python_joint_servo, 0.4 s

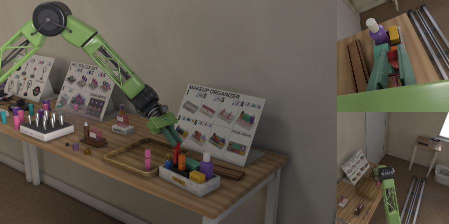R joints -5 45 93 87 -35 125, 1066 -57 153, 61 -53 -59, -66 -75 0, 18. Torso joints 552. Base. Camera 1181 -1486 745, -10 95 -31, 99 11 0
arm.servo_j([-0.083, 0.784, 1.628, 1.524, -0.616, 2.175])
arm.gripper.move(0.018)
torso.move(0.552)
base.move(0.000, 0.000, 0.000)

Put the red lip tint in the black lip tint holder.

arm.servo_j([-0.083, 0.790, 1.632, 1.508, -0.617, 2.193])
arm.gripper.move(0.000)
